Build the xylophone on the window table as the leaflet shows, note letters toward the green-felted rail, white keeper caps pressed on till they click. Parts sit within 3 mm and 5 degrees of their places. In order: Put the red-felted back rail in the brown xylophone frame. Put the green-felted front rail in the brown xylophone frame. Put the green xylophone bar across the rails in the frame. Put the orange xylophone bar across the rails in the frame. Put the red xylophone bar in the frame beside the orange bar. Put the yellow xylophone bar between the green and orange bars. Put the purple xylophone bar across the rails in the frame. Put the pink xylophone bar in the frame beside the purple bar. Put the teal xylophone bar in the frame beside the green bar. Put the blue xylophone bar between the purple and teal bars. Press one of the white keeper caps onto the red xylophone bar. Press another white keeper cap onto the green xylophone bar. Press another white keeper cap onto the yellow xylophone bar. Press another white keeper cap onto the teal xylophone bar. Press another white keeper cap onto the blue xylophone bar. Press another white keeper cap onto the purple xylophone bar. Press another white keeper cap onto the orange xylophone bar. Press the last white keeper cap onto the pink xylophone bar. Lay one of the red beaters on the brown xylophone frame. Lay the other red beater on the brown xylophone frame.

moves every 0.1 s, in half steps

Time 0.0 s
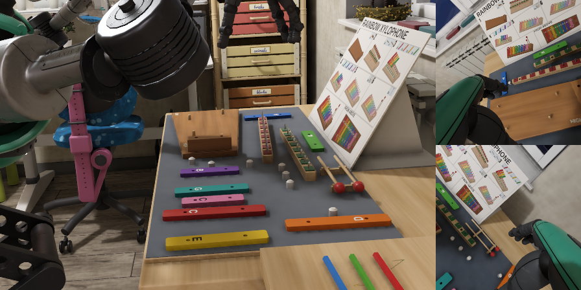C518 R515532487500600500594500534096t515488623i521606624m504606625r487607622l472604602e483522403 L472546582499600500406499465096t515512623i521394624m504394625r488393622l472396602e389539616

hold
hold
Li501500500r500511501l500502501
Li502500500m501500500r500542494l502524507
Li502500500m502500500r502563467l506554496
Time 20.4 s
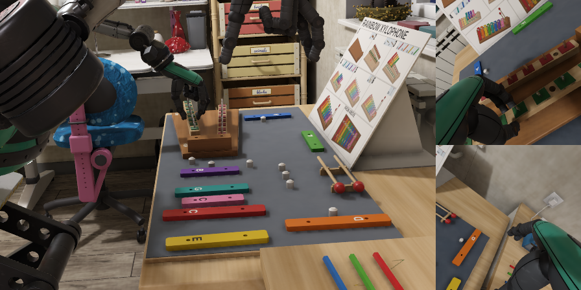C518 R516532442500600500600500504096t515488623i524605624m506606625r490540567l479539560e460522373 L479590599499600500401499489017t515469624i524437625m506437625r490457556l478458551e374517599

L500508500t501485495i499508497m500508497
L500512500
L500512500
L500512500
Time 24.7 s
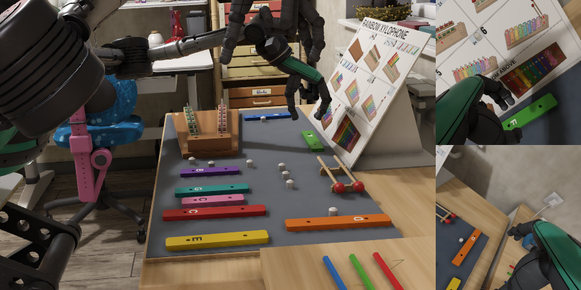C518 R517532442500600500600500503096t515488623i524605624m506606625r490540567l479539560e460522373 L547585566498600499400498498036t515479624i524428625m506428626r490460566l479461560e447554596

L511540498
L501520503
hold
hold
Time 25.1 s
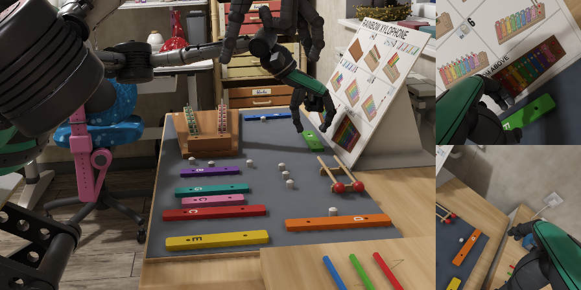C518 R516531442500600500600500504096t515488623i524605624m506606625r490540567l479539560e460522373 L549593565499600500400499498036t515479624i524428625m506428626r490460566l479461560e447556595

hold
L500500500
L500504500
L501510503
L501512503
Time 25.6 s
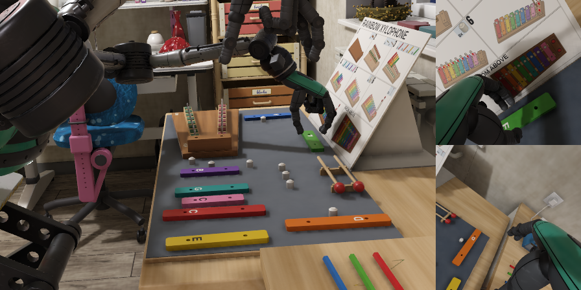C518 R516532442500600500600500504096t515488623i524605624m506606625r490540567l479539560e460522373 L549594566499600500400499498036t515479624i524428625m506428626r490460566l479461560e447556595

L499512502
L500512500
L500512500501500498500
L500510500
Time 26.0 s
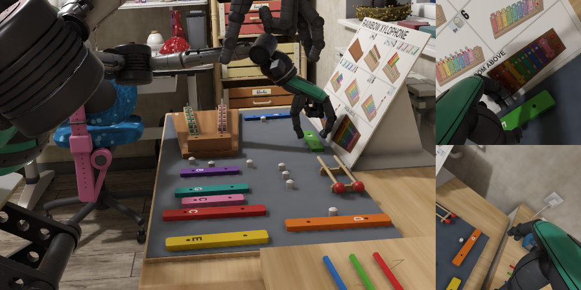C518 R516532442500600500600500504096t515488623i524605624m506606625r490540567l479539560e460522373 L549597566500600500400500498036t515479624i524428625m506428626r490460566l479461560e446557595

L498510499
L498510499
L500512500
L500512500
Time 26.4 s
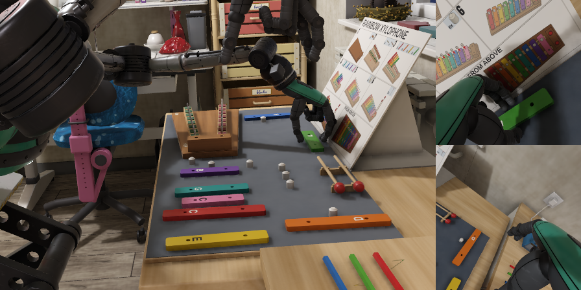C518 R516532442500600500600500504096t515488623i524605624m506606625r490540567l479539560e460522373 L549599566500600500400500498036t515479624i524428625m506428626r490460566l479461560e446558595

L500512500
L500500500
hold
Lt501500500
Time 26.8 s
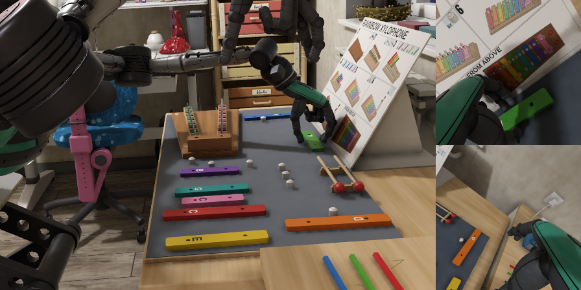C518 R517532442500600500600500504096t515488623i524605624m506606625r490540567l479539560e460522373 L550599566500600500400500498036t515479624i524428625m506428626r490460566l479461560e446558595

hold
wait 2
L498500499t500497500i500502500m500502500
L498502499499500502500t501496499i500501500m500502499
Lt501490498i500504499m500505498r500500498l500500498
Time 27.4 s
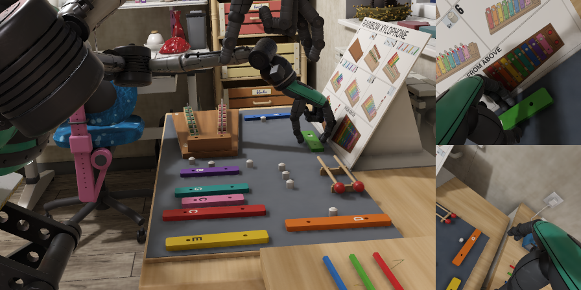C518 R516531442500600500600500504096t515488623i524605624m506606625r490540567l479539560e460522373 L549599566499600500400499498034t515478624i524429625m506429625r490460566l479461560e446558595

Lt502485497i499506499m500507498r500500497l501500497
Lr500500497
L498502499t500491498i499505499m500506499r500500497l501499497
Lt500491498i500506499m499507498r500500497
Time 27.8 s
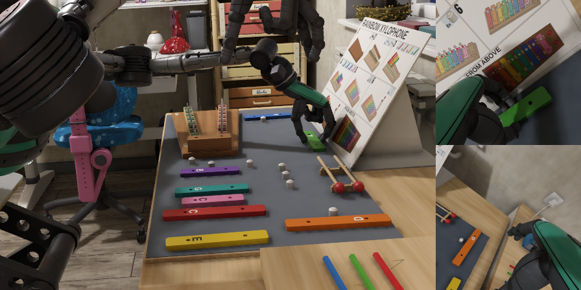C518 R516532442500600500600500504096t515488623i524605624m506606625r490540567l479539560e460522373 L549599566499600500400499498024t516471623i523431625m507432625r490460563l479461556e446558595

Lr500500497l500500498
Lt500490498r500500497l500500498
Lm500507498l500500498
L500498500r500499497l500499498
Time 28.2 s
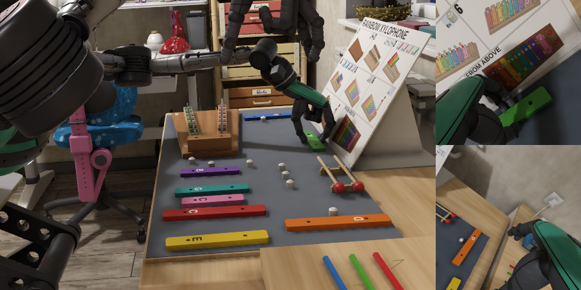C518 R516532442500600500600500504096t515488623i524605624m506606625r490540567l479539560e460522373 L549599566499600500400499498023t516471624i524432625m506433625r490460559l479460553e446558595

L499478502
L496452502500498500500
L481420511501486498500t500488497i499506499m500507498r499499499l500499499
L460406525500472500500
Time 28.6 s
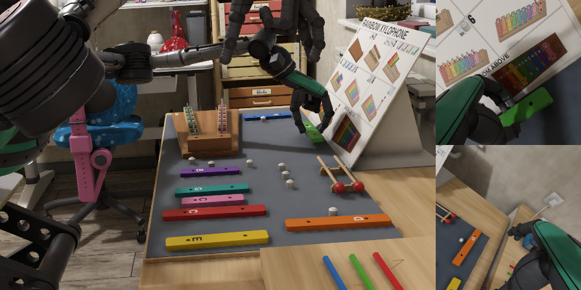C518 R517532442500600500600500504096t515488623i524605624m506606625r490540567l479539560e460522373 L549593566499600500400499497023t515472624i524433625m506433625r490459557l479459552e446556596

L435424542500454500500
L418456554500440500500r500498499
L407484559500432500500
L406494561499432502500
